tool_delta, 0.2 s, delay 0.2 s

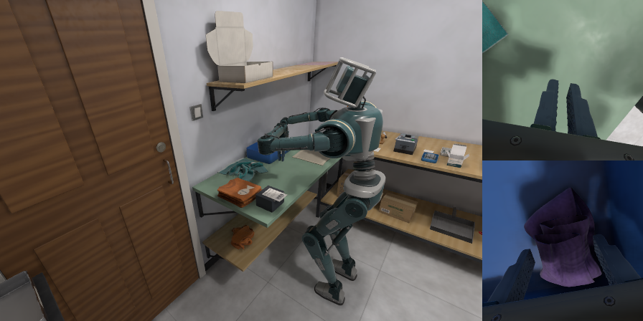R 283 760 1819, -10 99 10, 64 -1 77, 70. L 215 675 1386, 0 100 -1, 86 0 -51, 12. Base. Camera 806, -3 43 90, 100 7 0

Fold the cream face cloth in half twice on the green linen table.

R504500430500494501500 L500500500 B500500500
